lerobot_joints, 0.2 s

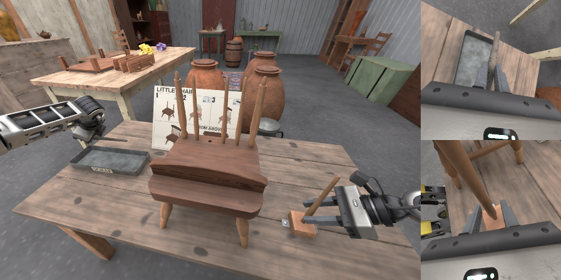R joints -8 43 9 112 -90 81 -62, 368 -246 688, 23 73 -64, 96 -30 0, 39. L joints 80 54 -89 67 -133 74 -66, 578 526 739, 29 57 -77, 95 -7 30, 14. Torso joints 226. Base. Head 5 38. Camera 126 8 1112, 79 7 -62, 9 -100 0
{"right_j1.pos": -7.8, "right_j2.pos": 42.9, "right_j3.pos": 9.3, "right_j4.pos": 112.2, "right_j5.pos": -90.3, "right_j6.pos": 80.6, "right_j7.pos": -61.9, "right_grip.pos": 36, "left_j1.pos": 79.8, "left_j2.pos": 54.3, "left_j3.pos": -89.2, "left_j4.pos": 67.1, "left_j5.pos": -132.8, "left_j6.pos": 74.1, "left_j7.pos": -66.1, "left_grip.pos": 13, "t1.pos": 226.5, "forward.pos": 0.0, "left.pos": 0.0, "turn_left.pos": 0.0, "pan.pos": 5.1, "tilt.pos": 38.0}

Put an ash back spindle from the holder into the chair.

{"right_j1.pos": -7.8, "right_j2.pos": 42.9, "right_j3.pos": 9.3, "right_j4.pos": 112.2, "right_j5.pos": -90.3, "right_j6.pos": 80.7, "right_j7.pos": -61.9, "right_grip.pos": 0, "left_j1.pos": 79.8, "left_j2.pos": 54.3, "left_j3.pos": -89.2, "left_j4.pos": 67.1, "left_j5.pos": -132.8, "left_j6.pos": 74.1, "left_j7.pos": -66.1, "left_grip.pos": 0, "t1.pos": 226.5, "forward.pos": 0.1, "left.pos": 0.0, "turn_left.pos": 0.0, "pan.pos": 5.2, "tilt.pos": 37.9}
